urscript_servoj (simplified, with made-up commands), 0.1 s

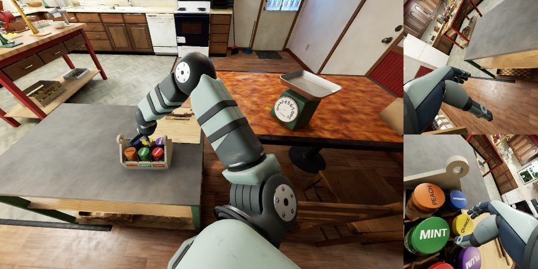R joints 127 17 22 97 30 7 -5, 595 -228 103, -1 -1 -100, 98 -21 0, 55, tips 13 6 105, 20 73 105, 5 73 106, -8 34 54. L joints 167 61 32 114 63 -8 -45, 471 351 283, 0 0 -100, -100 0 0, 81, tips 13 10 103, 18 -89 104, 3 -89 105, -11 -90 102. Torso joints 668. Base. Head -50 48. Camera 106 -59 640, 43 -51 -74, -77 -64 0
right: servoj([2.2241, 0.2999, 0.3803, 1.6893, 0.5199, 0.1233, -0.0801])
right: rq_move(82)
right: set_thumb([0.013, 0.006, 0.105])
right: set_index([0.020, 0.073, 0.105])
right: set_middle([0.005, 0.073, 0.106])
right: set_ring([-0.008, 0.034, 0.054])
left: servoj([2.9177, 1.0696, 0.5539, 1.9837, 1.1018, -0.1423, -0.7890])
left: rq_move(0)
left: set_thumb([0.013, 0.010, 0.103])
left: set_index([0.018, -0.089, 0.104])
left: set_middle([0.003, -0.089, 0.105])
left: set_ring([-0.011, -0.090, 0.102])
set_torso([0.668])
set_base([0.000, 0.000, 0.0000])
set_head([-0.8720, 0.8375])

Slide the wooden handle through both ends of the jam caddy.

right: servoj([2.3188, 0.3096, 0.3954, 1.7030, 0.5584, 0.0450, -0.0918])
right: rq_move(84)
right: set_thumb([0.013, 0.005, 0.105])
right: set_ring([-0.008, 0.034, 0.055])
left: servoj([2.9200, 1.0699, 0.5541, 1.9843, 1.1035, -0.1433, -0.7890])
set_base([0.000, 0.000, -0.0002])
